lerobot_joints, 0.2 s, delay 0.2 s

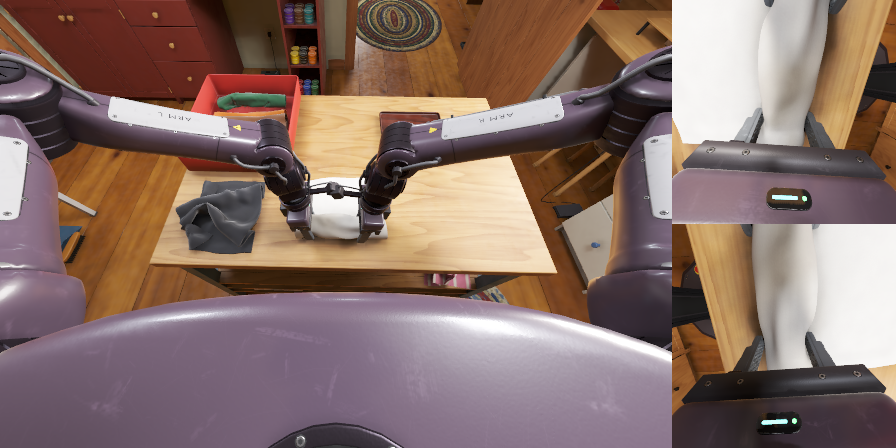R joints 96 28 -121 108 -54 0 78, 392 -68 20, -1 14 -99, 100 0 -1, 59. L joints 96 28 -120 107 -54 1 76, 401 71 19, -1 -14 -99, -100 0 1, 58. Torso joints 710. Base. Head 0 63. Camera 98 0 604, 46 0 -89, 0 -100 0
{"right_j1.pos": 96.3, "right_j2.pos": 27.9, "right_j3.pos": -121.0, "right_j4.pos": 108.2, "right_j5.pos": -54.1, "right_j6.pos": 0.0, "right_j7.pos": 77.8, "right_grip.pos": 54, "left_j1.pos": 95.8, "left_j2.pos": 28.4, "left_j3.pos": -120.4, "left_j4.pos": 106.6, "left_j5.pos": -54.3, "left_j6.pos": 0.7, "left_j7.pos": 76.1, "left_grip.pos": 53, "t1.pos": 710.3, "forward.pos": 0.0, "left.pos": 0.0, "turn_left.pos": 0.0, "pan.pos": 0.0, "tilt.pos": 63.0}

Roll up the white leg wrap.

{"right_j1.pos": 96.2, "right_j2.pos": 28.1, "right_j3.pos": -120.7, "right_j4.pos": 109.4, "right_j5.pos": -54.3, "right_j6.pos": -0.4, "right_j7.pos": 78.7, "right_grip.pos": 47, "left_j1.pos": 95.7, "left_j2.pos": 28.8, "left_j3.pos": -120.2, "left_j4.pos": 108.0, "left_j5.pos": -54.6, "left_j6.pos": 0.1, "left_j7.pos": 76.9, "left_grip.pos": 46, "t1.pos": 710.3, "forward.pos": 0.0, "left.pos": 0.1, "turn_left.pos": 0.0, "pan.pos": 0.0, "tilt.pos": 63.0}
